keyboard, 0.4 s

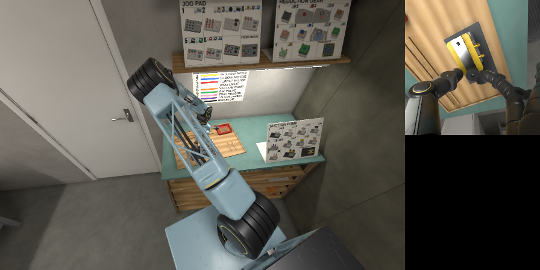R 5 885 728, 0 100 0, -20 0 -98, 35, tips 0 -30 176, 30 118 162, 0 28 178, -30 119 162. Camera 1916, 0 75 66, 100 0 0

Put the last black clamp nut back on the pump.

> a20 r26 s15 q38 index 0 1 -1
